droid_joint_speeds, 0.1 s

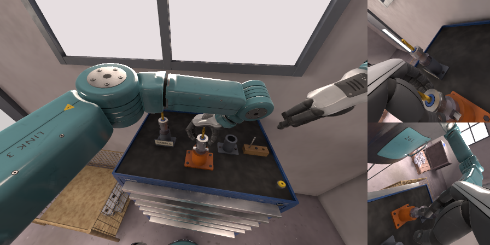R joints 68 66 -27 115 123 -91 -58, 366 -253 276, 32 15 -94, -28 96 6, 17, tips 15 25 125, 15 69 126, 7 43 74. L joints 105 -14 -97 75 84 -115 147, 428 -52 142, -1 -1 -100, -45 -89 1, 45, tips 15 -17 124, 21 -76 126, 4 -76 125. Torso joints 377. Base. Camera 130 3 481, 75 3 -66, 4 -100 0

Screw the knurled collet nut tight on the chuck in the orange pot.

[-0.03, 0.00, -0.01, 0.00, -0.02, 0.02, -0.02, 0.82, 0.000, 0.000, 0.000, 0.000, 0.000, 0.000, 0.000, 0.000, 0.000, 0.16, -0.33, -0.42, -0.80, 0.82, 0.03, 0.61, 0.53, 0.000, 0.000, 0.000, 0.000, 0.000, 0.000, 0.000, 0.000, 0.000, 0.009, 0.000, 0.000, 0.00]
